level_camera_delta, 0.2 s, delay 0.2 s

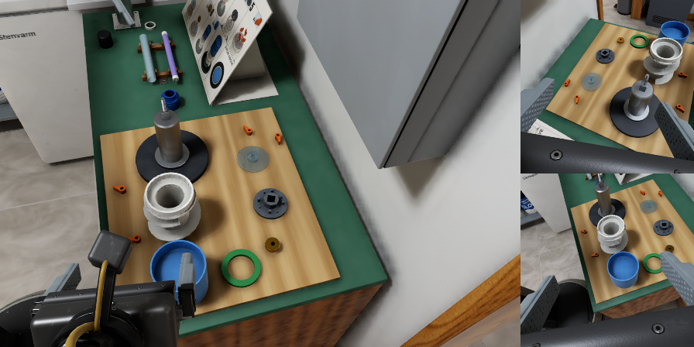R -113 447 184, -7 65 76, 99 -3 12, 110. L -171 508 757, 55 58 -61, -82 23 -52, 110. Camera 837, 5 81 58, 100 -6 0

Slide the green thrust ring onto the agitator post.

R500500500 L580550416485514507500
